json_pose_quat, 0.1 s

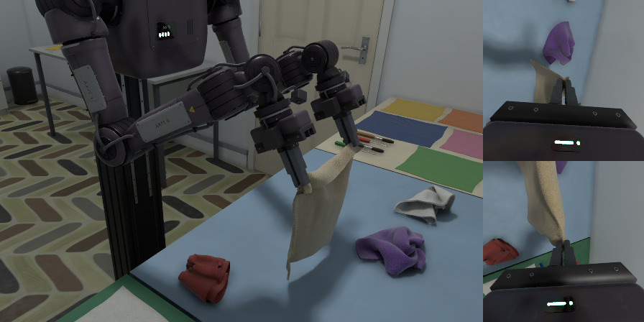R 555 -99 1066, 50 0 -86, 86 -1 50, 4. L 556 138 1064, 50 0 -87, 87 -1 50, 5. Base. Camera 853 -688 1425, -53 72 -45, 80 60 2
{"right": {"position": [0.555, -0.099, 1.066], "rotation": [0.184, 0.685, 0.681, 0.184], "gripper": 0.004}, "left": {"position": [0.556, 0.138, 1.064], "rotation": [0.183, 0.687, 0.680, 0.182], "gripper": 0.005}, "base": [0.000, 0.000, 0.000]}

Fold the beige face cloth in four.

{"right": {"rotation": [0.184, 0.684, 0.682, 0.184], "gripper": 0.000}, "left": {"gripper": 0.007}}
